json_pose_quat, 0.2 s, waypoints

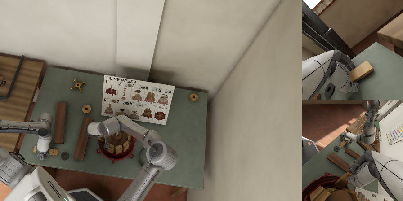R 468 115 215, 22 -9 -97, -38 91 -17, 5, tips 16 37 134, 27 58 136, 7 59 135, -12 47 60. L 253 354 17, 0 -1 -100, 89 46 0, 48, tips 13 -19 134, 25 -83 136, 7 -83 135, -11 -43 71. Base. Camera 110 -270 1769, 41 16 -90, 56 -82 11
{"right": {"position": [0.468, 0.115, 0.215], "rotation": [0.098, -0.204, 0.972, -0.065], "gripper": 0.005, "thumb": [0.016, 0.037, 0.134], "index": [0.027, 0.058, 0.136], "middle": [0.007, 0.059, 0.135], "ring": [-0.012, 0.047, 0.060]}, "left": {"position": [0.253, 0.354, 0.017], "rotation": [0.003, 0.522, 0.853, -0.003], "gripper": 0.048, "thumb": [0.013, -0.019, 0.134], "index": [0.025, -0.083, 0.136], "middle": [0.007, -0.083, 0.135], "ring": [-0.011, -0.043, 0.071]}, "base": [0.000, 0.000, 0.000]}

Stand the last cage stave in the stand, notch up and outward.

{"right": {"position": [0.471, 0.114, 0.215], "rotation": [0.076, -0.205, 0.974, -0.052], "gripper": 0.000, "thumb": [0.018, 0.055, 0.128], "index": [0.023, 0.047, 0.132], "middle": [0.006, 0.052, 0.131]}, "left": {"thumb": [0.013, -0.018, 0.134], "index": [0.025, -0.082, 0.136]}}
